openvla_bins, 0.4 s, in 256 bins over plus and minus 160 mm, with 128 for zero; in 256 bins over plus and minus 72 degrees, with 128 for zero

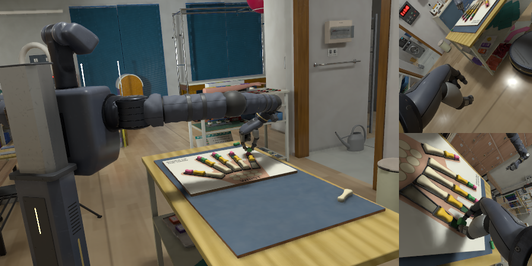R 217 65 1406, 7 91 42, -100 8 -1, 5, tips 16 32 124, 16 59 125, 7 45 63, -11 43 56, -22 42 51. L -677 -25 1666, 8 97 23, -100 7 6, 20, tips 15 -23 125, 15 -71 126, 7 -44 74, -10 -41 66, -21 -39 60. Base. Camera 463, -8 -97 -23

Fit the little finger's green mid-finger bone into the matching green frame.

128 130 129 128 128 128 0 128 129 127 129 129 129 128 128 128 128 128 128 128 128 128 128 128 128 128 128 128 52 128 128 128 128 128 128 128 128 128 128 128 128 128 128 128 128 128 128
